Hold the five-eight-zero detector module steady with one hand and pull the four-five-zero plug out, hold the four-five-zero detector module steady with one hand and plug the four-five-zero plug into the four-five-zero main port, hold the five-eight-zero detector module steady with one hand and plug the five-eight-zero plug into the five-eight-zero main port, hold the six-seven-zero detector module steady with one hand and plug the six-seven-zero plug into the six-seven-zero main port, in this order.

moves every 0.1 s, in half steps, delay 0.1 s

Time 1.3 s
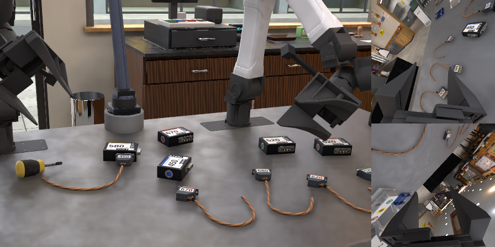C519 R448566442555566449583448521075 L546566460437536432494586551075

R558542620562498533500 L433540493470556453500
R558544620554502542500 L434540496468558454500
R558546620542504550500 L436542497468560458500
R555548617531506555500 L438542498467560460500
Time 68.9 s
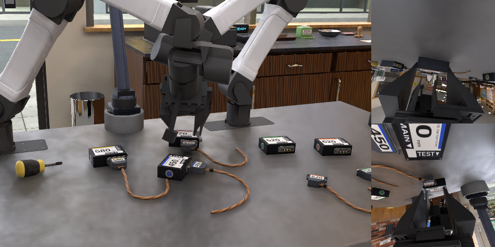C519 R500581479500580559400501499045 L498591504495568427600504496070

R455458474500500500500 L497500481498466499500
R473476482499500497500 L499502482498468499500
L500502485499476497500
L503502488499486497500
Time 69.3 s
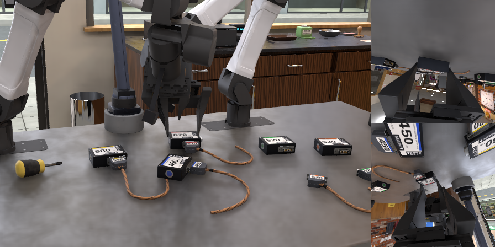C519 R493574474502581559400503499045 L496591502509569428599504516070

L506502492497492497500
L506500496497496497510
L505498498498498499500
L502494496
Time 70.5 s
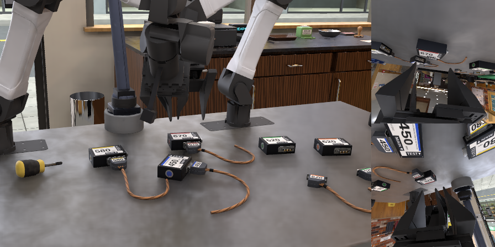C519 R493573474502581559400503499045 L501576500512568428598504520075

L561430494
L545454497500502500500
L524478499
hold
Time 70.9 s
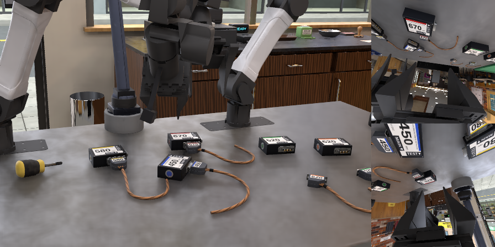C519 R493573474502581559400503499045 L511565499512567427598504520075

L502496501500500500500
L500496500500500500500
hold
hold
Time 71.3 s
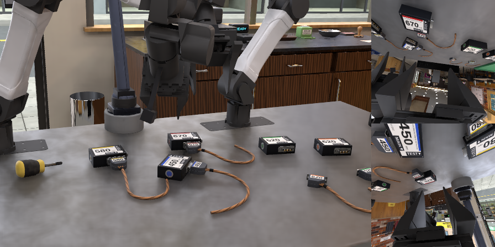C519 R493573474502581559400503499045 L512564499512567427598504520075

hold
L500498500
hold
hold
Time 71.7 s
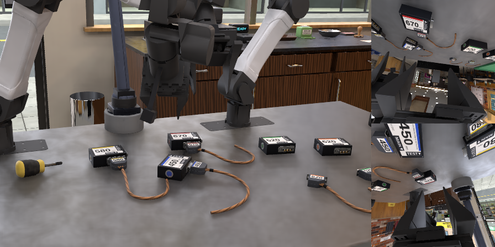C519 R493573474502581559400503499045 L512564499512567427598504520075

L500498500
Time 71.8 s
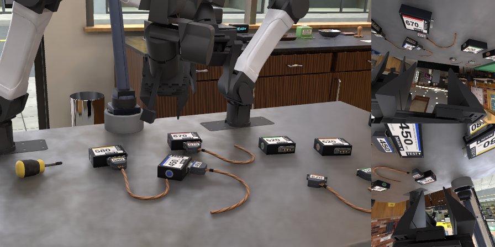C519 R493573474502581559400503499045 L512564499512567427598504520075

done
